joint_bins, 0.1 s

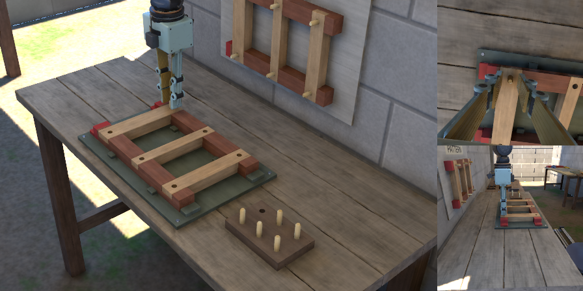R joints -17 52 89 0 39 17, 861 262 884, 0 0 -100, 0 -100 0, 34. Torso joints 164. Camera 74 -920 1693, 52 64 -57, 78 -63 0

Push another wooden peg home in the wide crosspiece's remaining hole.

129 125 128 128 131 127 49 128
